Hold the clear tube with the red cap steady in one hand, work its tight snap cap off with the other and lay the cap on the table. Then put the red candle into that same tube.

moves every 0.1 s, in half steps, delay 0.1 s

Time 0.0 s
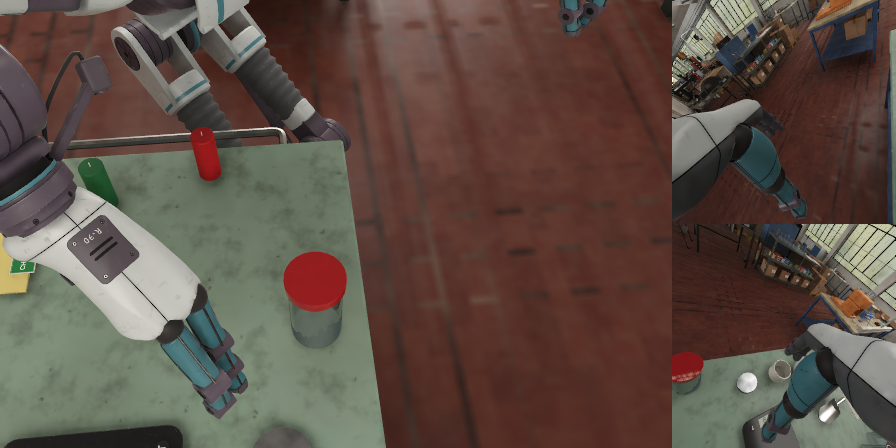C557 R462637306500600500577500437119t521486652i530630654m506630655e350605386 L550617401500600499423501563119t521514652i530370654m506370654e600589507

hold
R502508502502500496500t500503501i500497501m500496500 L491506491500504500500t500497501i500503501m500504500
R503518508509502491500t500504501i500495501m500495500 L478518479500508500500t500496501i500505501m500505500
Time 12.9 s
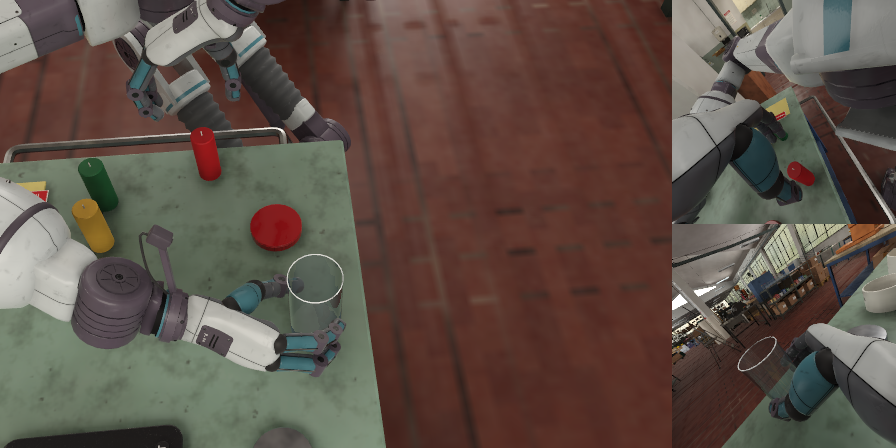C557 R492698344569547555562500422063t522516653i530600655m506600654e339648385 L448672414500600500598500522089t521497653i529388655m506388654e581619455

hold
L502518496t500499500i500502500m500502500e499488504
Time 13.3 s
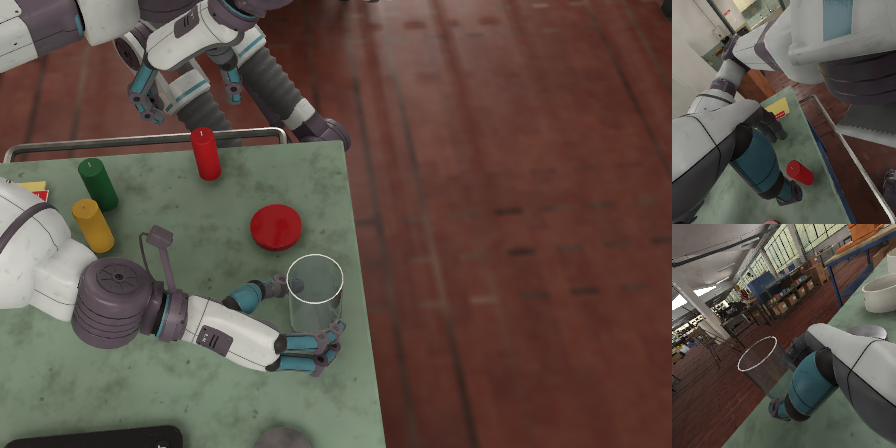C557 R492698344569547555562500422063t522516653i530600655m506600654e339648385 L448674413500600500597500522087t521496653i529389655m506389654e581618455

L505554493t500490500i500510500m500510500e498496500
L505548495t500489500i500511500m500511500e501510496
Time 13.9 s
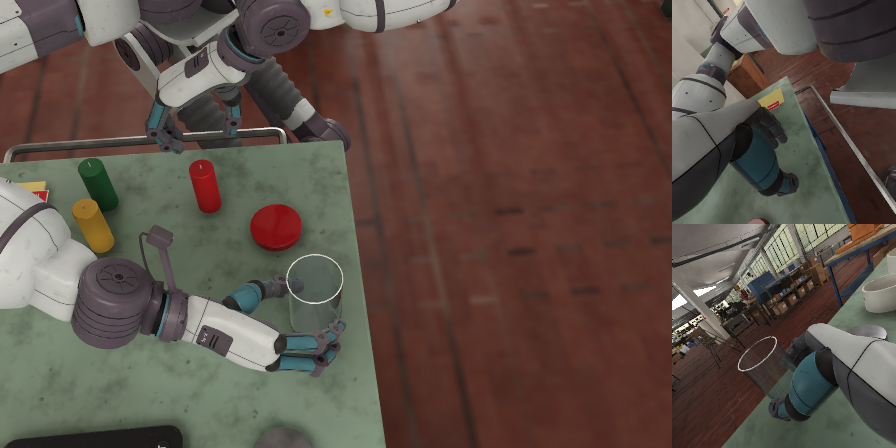C557 R492698344569547555562500422063t522516653i530600655m506600654e339648385 L449689412500600500597500522059t521482654i529403655m506403655e581618455

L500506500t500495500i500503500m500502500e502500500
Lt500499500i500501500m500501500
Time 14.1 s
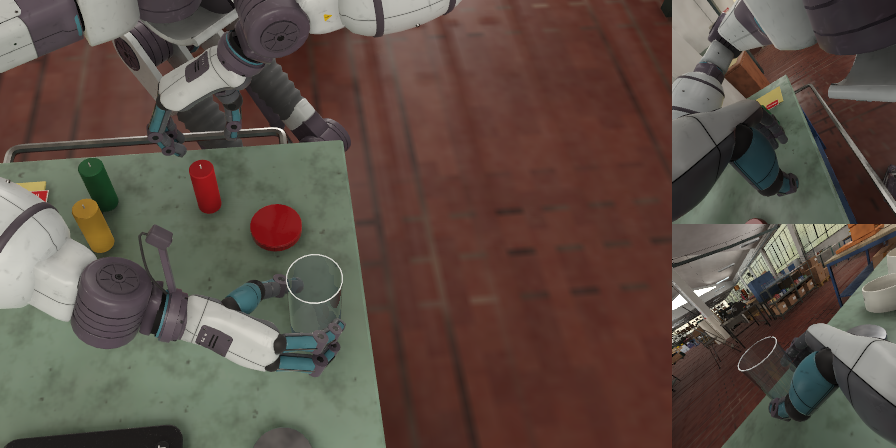C557 R492698344569547555562500422063t522516653i530600655m506600654e339648385 L449690412500600500597500522058t521482654i530403655m506404655e581619454

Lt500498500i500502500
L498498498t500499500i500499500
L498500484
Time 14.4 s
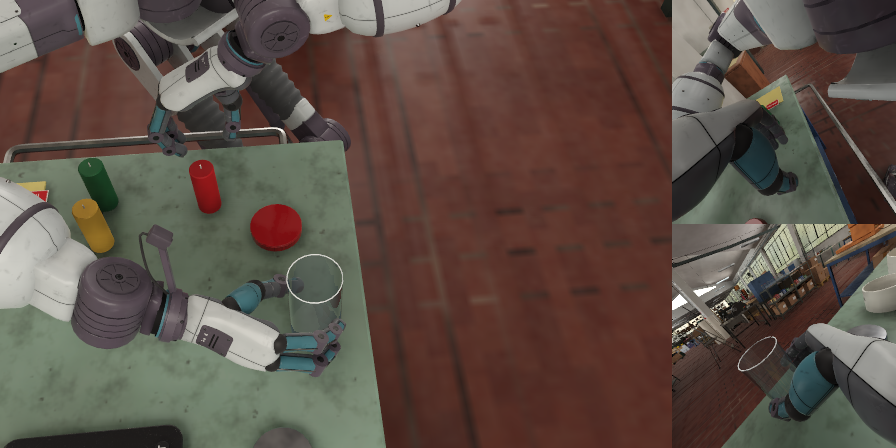C557 R492698344569547555562500422063t522516653i530600655m506600654e339648385 L449690412500600500597500522055t521480654i530405655m506405654e581618454

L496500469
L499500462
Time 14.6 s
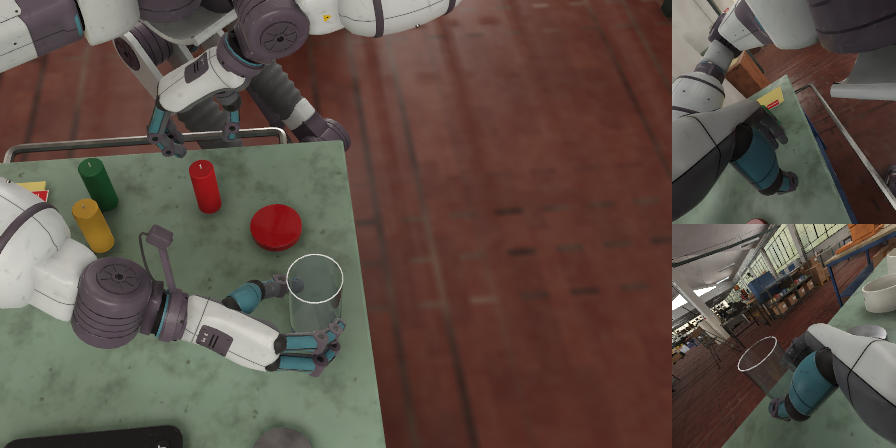C557 R492698344569547555562500422063t522516653i530600655m506600654e339648385 L449690410500600500597500522054t522479654i530405655m506405654e580619454

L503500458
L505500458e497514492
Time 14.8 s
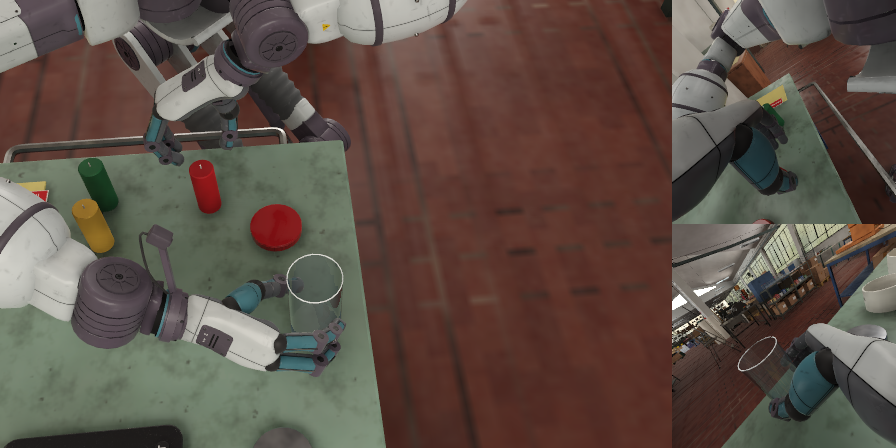C557 R492698344569547555562500422063t522516653i530600655m506600654e339648385 L449690406500600500598500522054t522479654i530404655m506405654e579621452

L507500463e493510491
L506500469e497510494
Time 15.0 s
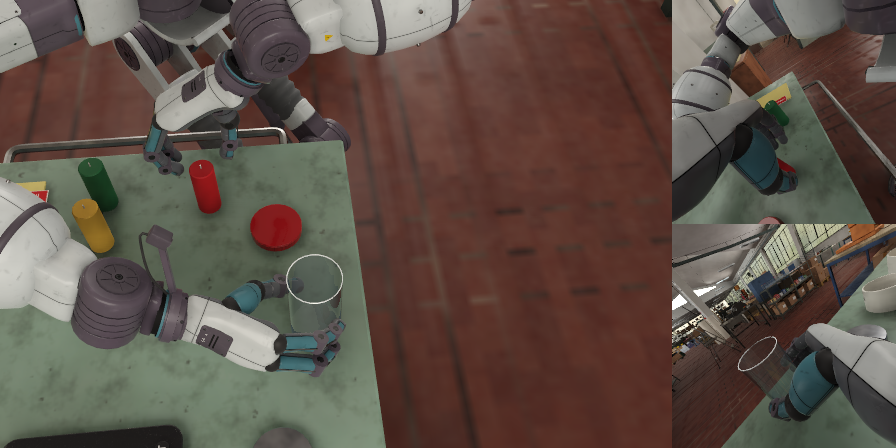C557 R492698344569547555562500422063t522516653i530600655m506600654e339648385 L449690402500600500598500522054t522479654i530404655m506405654e578623451

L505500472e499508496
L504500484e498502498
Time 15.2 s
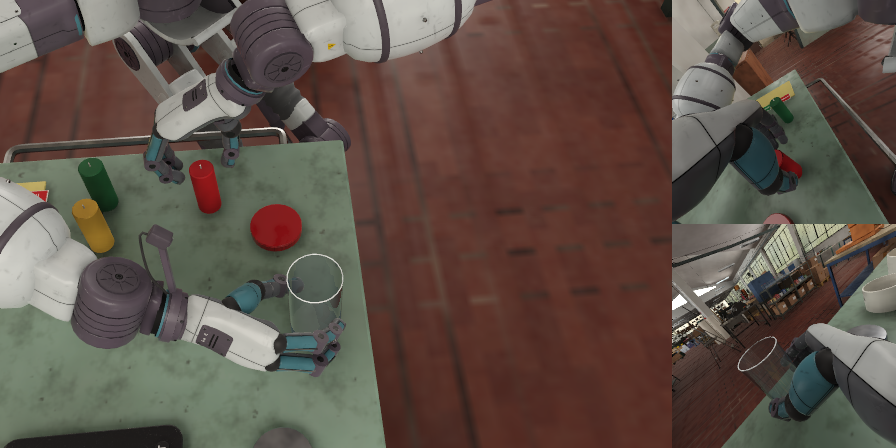C557 R492698344569547555562500422063t522516653i530600655m506600654e339648385 L450690399500600500598500522054t522479654i530404655m506405654e578624450

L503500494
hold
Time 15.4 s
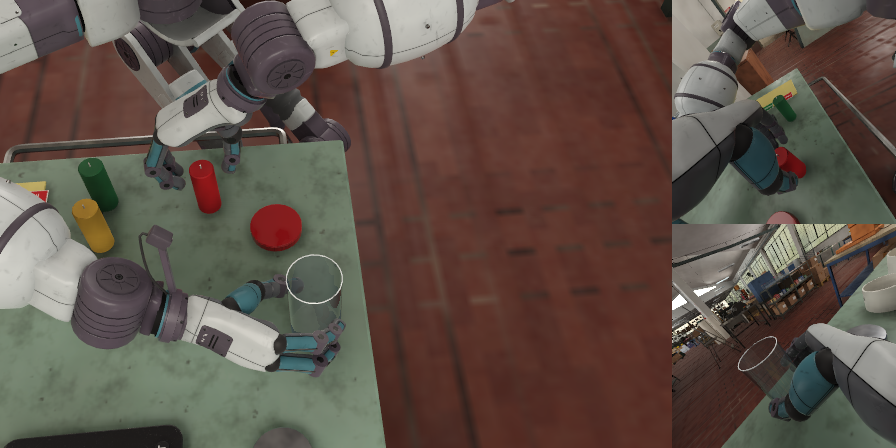C557 R492698344569547555562500422063t522516653i530600655m506600654e339648385 L450690396500600500598500522054t522479654i530404655m506405654e578625450

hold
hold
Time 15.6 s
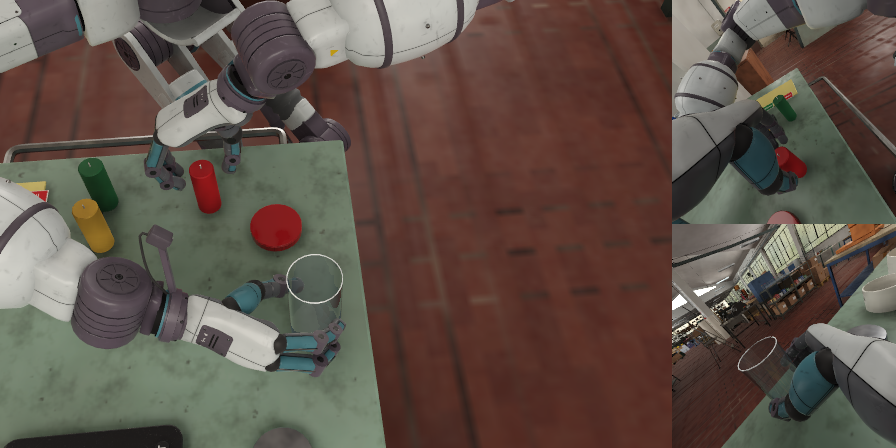C557 R492698344569547555562500422063t522516653i530600655m506600654e339648385 L450690396500600500597500522054t522479654i530404655m506405654e577625450

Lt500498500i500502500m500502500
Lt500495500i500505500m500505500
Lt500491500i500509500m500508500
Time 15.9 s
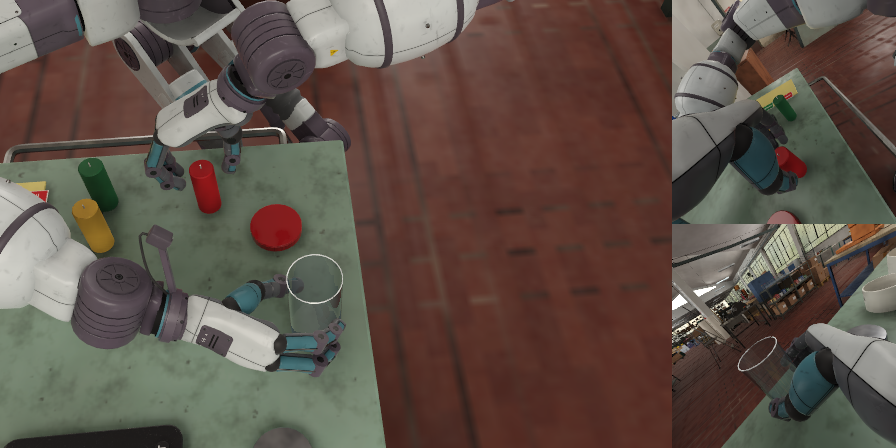C557 R492698344569547555562500422063t522516653i530600655m506600654e339648385 L450690396500600500597500522052t522478654i530405655m506406654e577624450

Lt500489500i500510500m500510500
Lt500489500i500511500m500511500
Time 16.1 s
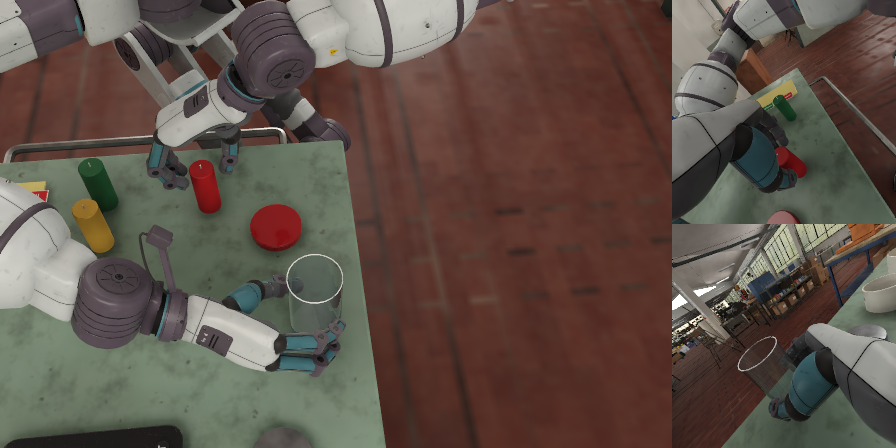C557 R492698344569547555562500422063t522516653i530600655m506600654e339648385 L450690396500600500597500522041t522473654i530411655m506411655e577624450

Lt500498499i500502499m500501499
Lt500493498i500505499m500502499
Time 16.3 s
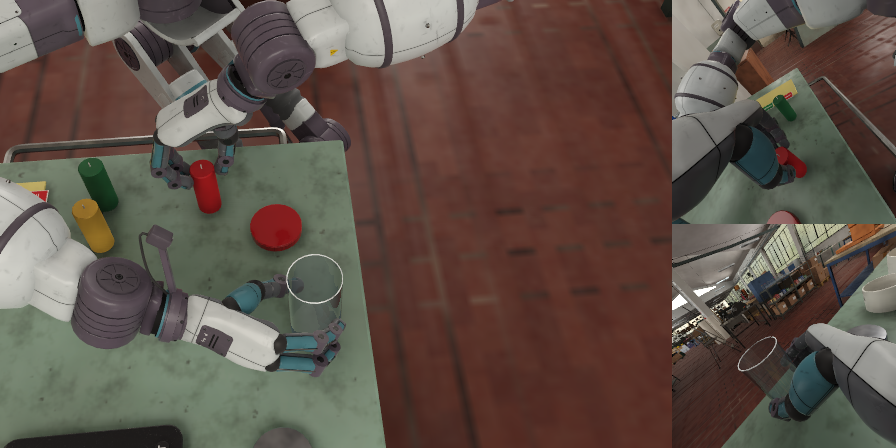C557 R492698344569547555562500422063t522516653i530600655m506600654e339648385 L450690396500600500597500522030t522467654i530417655m506417655e577624450

Lt501487496i500507498m500504498
Li500508498
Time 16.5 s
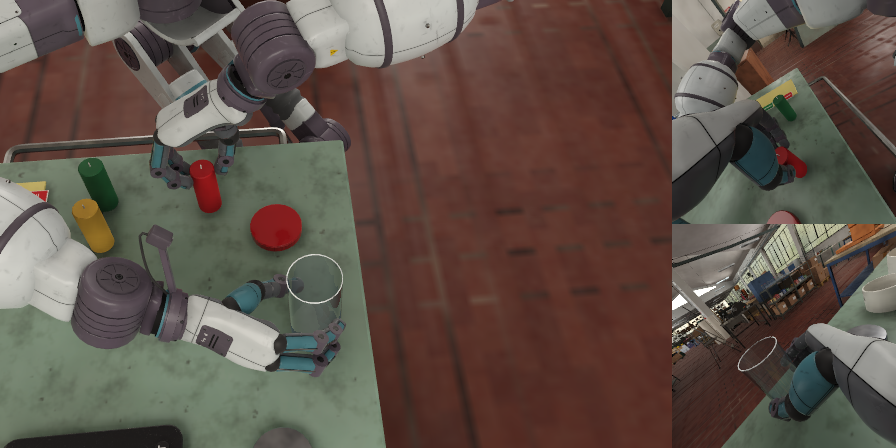C557 R492698344569547555562500422063t522516653i530600655m506600654e339648385 L451690396500600500597500522029t522466653i530417654m506416654e577624450

Lt501491498i500506499
hold
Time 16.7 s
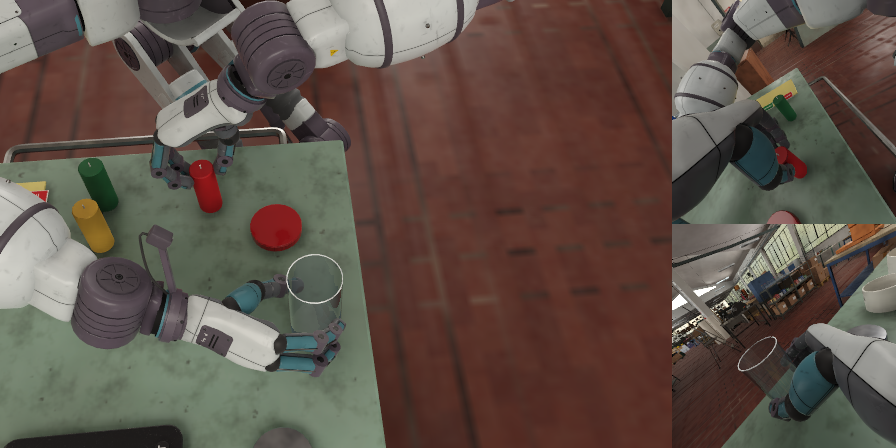C557 R492698344569547555562500422063t522516653i530600655m506600654e339648385 L451690396500600500597500522028t522465652i530418654m506417654e578624450

hold
L500478500
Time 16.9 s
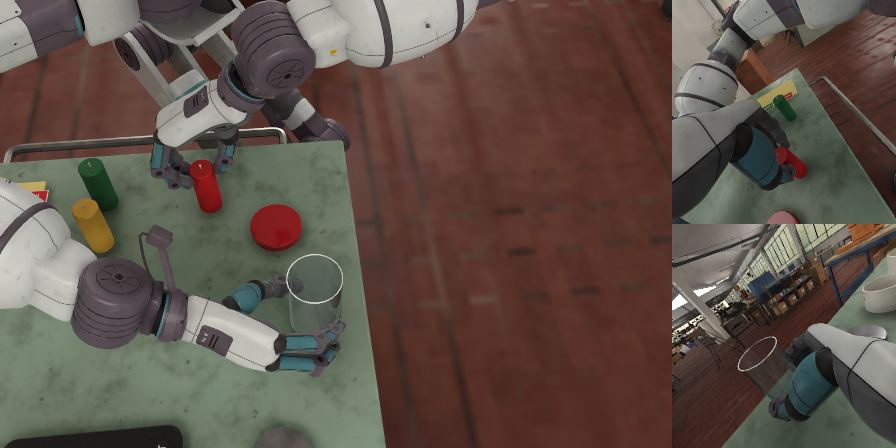C557 R492698344569547555562500422063t522516653i530600655m506600654e339648385 L450690396500600500597500522028t522466653i530418654m506417654e578624450

L500454498
L500428498e501468510
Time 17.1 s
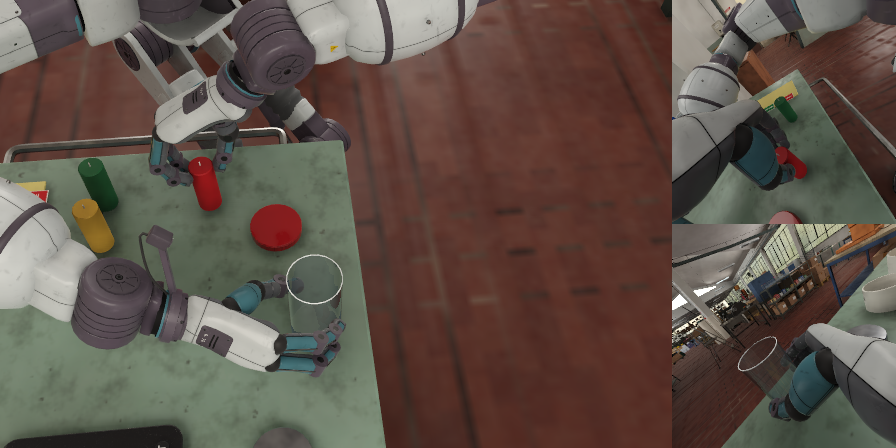C557 R492698344569547555562500422063t522516653i530600655m506600654e339648385 L451687396500600500597500522028t522466653i530418654m506417654e578624450

L502410498502500502500t500490498i500507498e496440518
L515402490503494504500t500489498i500508498m500505499e503438527
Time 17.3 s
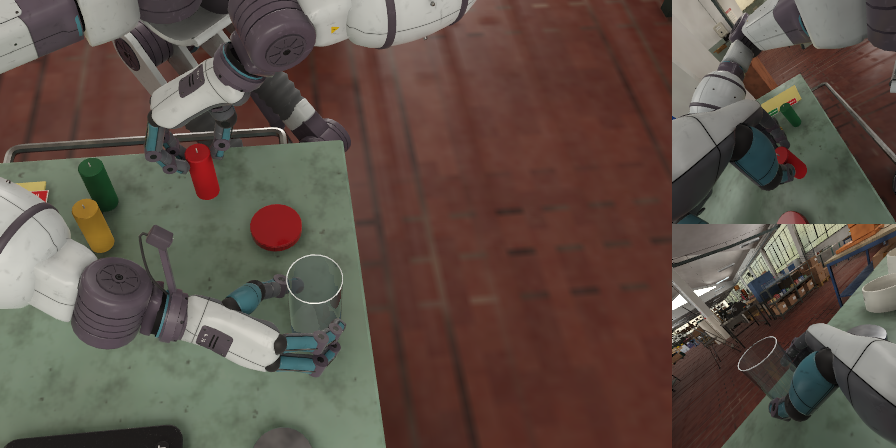C557 R492698344569547555562500422063t522516653i530600655m506600654e339648385 L451678396500600500597500522028t522466653i530418654m506417654e577621451

L527408481507486509500t501487497i500509498e519476527
L540438473510480515500t501486497e533510526
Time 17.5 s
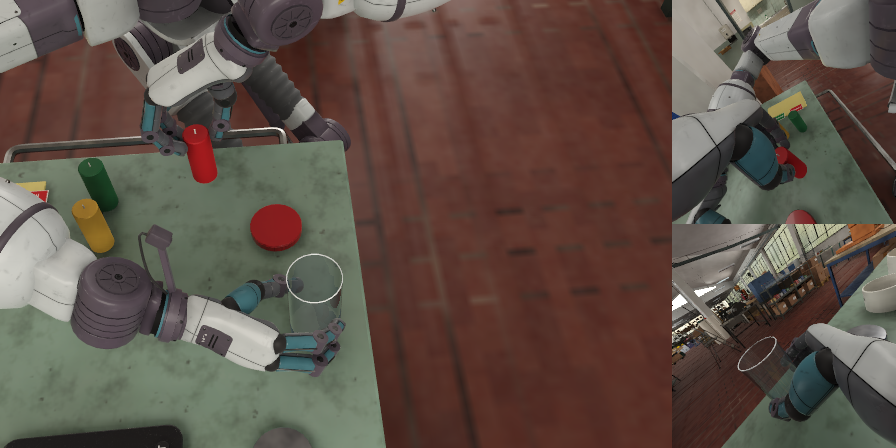C557 R491698344569547555562500422063t522516653i530600655m506600654e339648385 L452667394497600501597502525028t521466653i530419654m505417654e578613454

L551468466512476518500t501484496i499510497m501507498
L553490464514472520500
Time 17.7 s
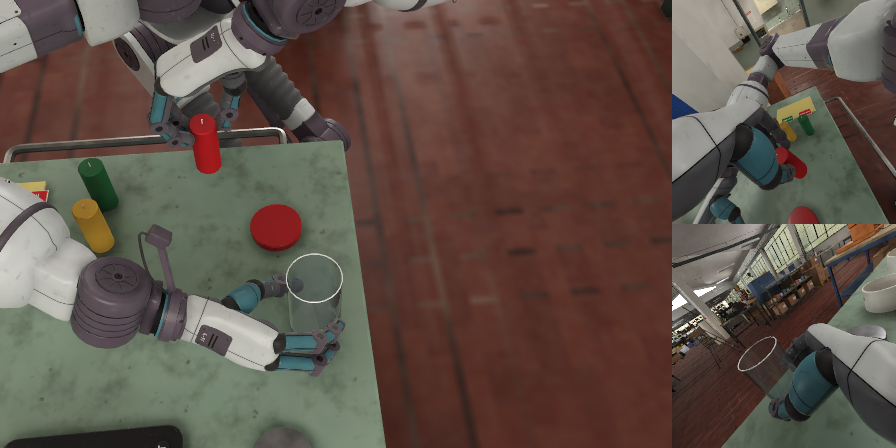C557 R492698344569547555562500422063t522516653i530600655m506600654e339648385 L457662391491599505594507533027t522466653i530419654m505417654e581614457

L549498466514472520500
L548500468512472518500e537528529
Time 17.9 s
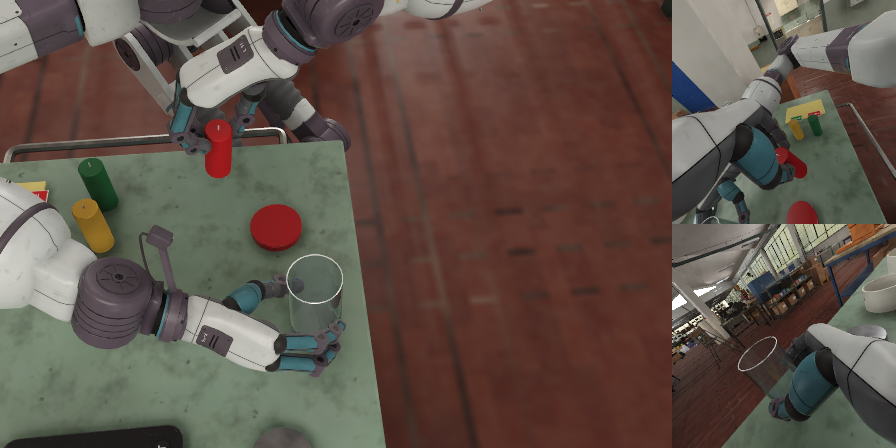C557 R492698344569547555562500422063t522516653i530600655m506600654e339648385 L462661388483598509589512544027t521466653i530419654m506417654e585618460

L548500468512472518500e532518530
L548500470512472520500e532518532
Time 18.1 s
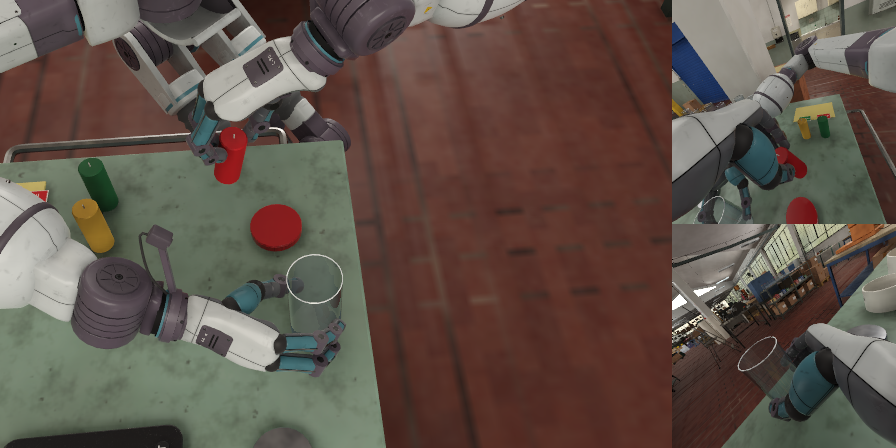C557 R492698344569547555562500422063t522516653i530600655m506600654e339648385 L467661384475596511583515554027t521466653i530419654m506417654e589621463

R500498500 L546500470512472520500
R498480500500500502500 L546500472512472518500
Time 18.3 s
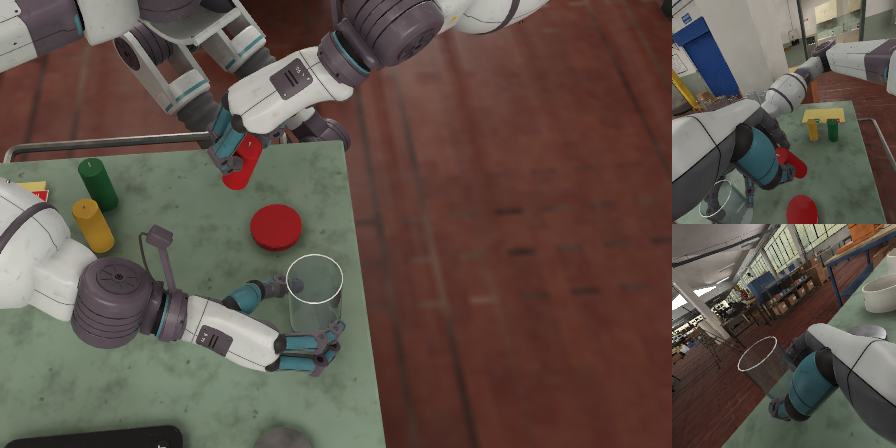C557 R492698344569547555562500422063t522516653i530600655m506600654e339648385 L472661381466593512575519563027t521466653i530419654m506417654e593623466

R496462498499500506500 L546500472512474518500
R489466495498500518500e499464504 L546500474512474520500e525518529
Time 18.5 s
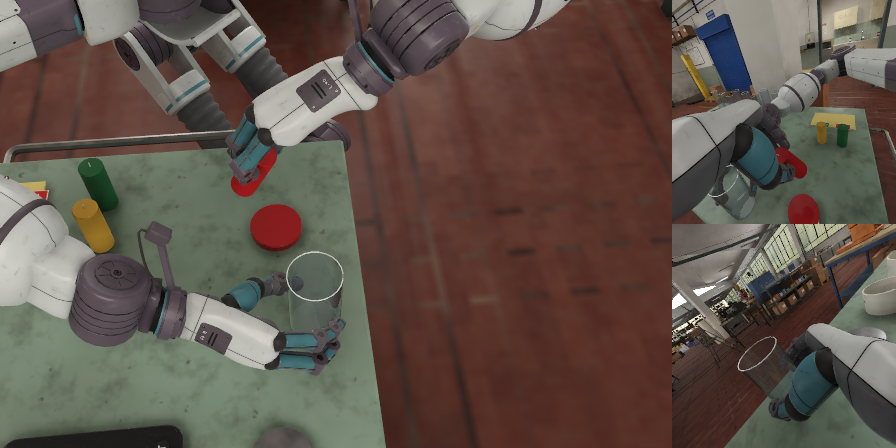C557 R491695344568548555562501422063t522516653i530600655m506600654e338647385 L477660378459590513567520571027t521466653i530419654m506417654e596626469

R483478490494500530500e504454501 L546500472512472520500
R482486486494500535500 L546500472514472518500
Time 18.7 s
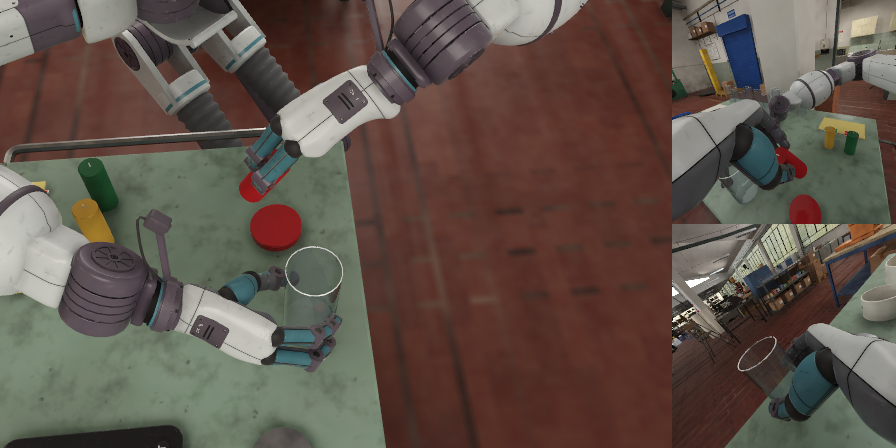C557 R490692343564554554562505422063t522517653i530600655m506600654e338643386 L482660375451586513558522579027t521466653i530419654m506417654e599628472

R482488486494500535500i499486499m501491499 L544502471514472518500
R482490486493498537500 L544502473512472520500
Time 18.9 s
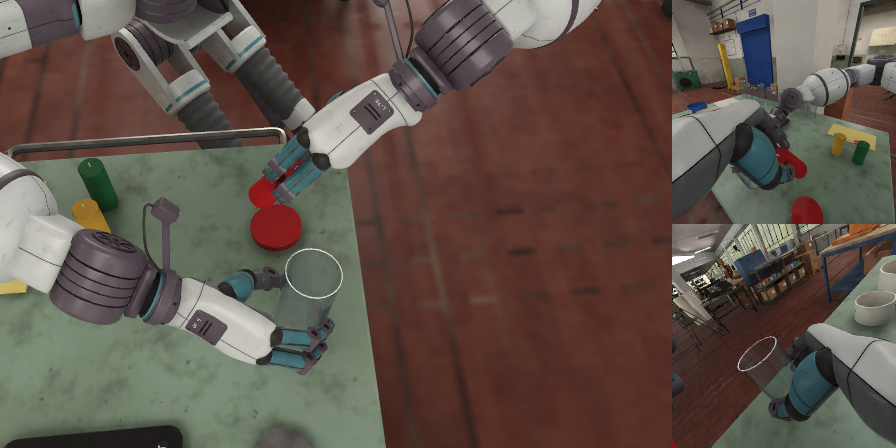C557 R487691342556564553561512421063t522517653i530600655m506600654e339638386 L486660371444582512548521585027t521466653i530419654m506417654e601629475

R482490486491498537500 L546502474512472520500
R483490488491500537500 L546502474512472518500
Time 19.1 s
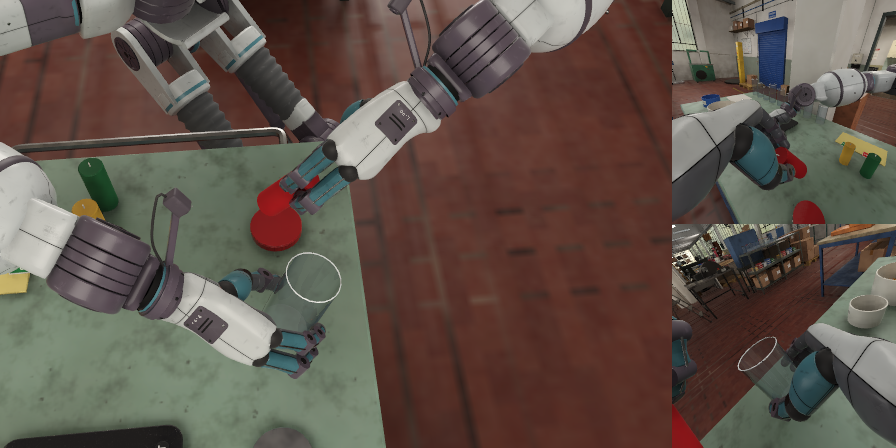C557 R485691340546572551559518421063t522517653i529600655m506600655e341634384 L491660368436577509537520591027t521466653i530419654m506417654e603631478

R483490488493500537500 L544500473512472518500e511490524
R482490486493500537500e524510469 L544500471512472518500e511484526
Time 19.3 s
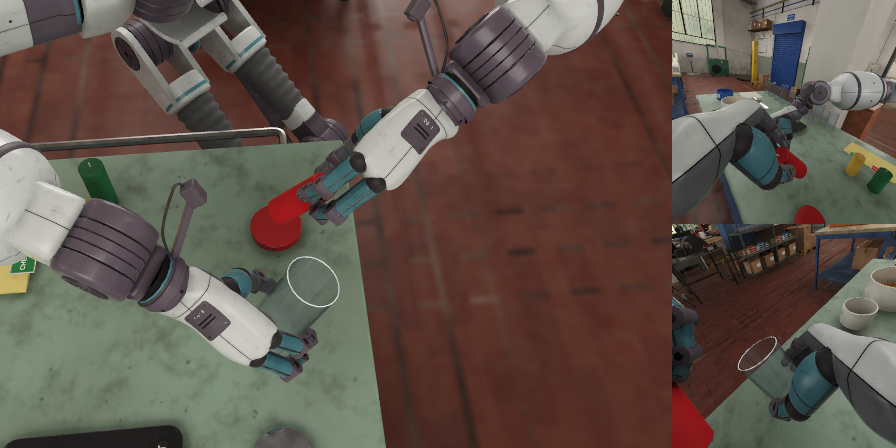C557 R482690339536579549556524420063t522517653i529600655m506600655e343632382 L496660365431572506526518595027t521466653i530419654m506417654e605631481

R482492486493498537500 L546502472512472520500
R483492488493498537500 L548502472512472520500
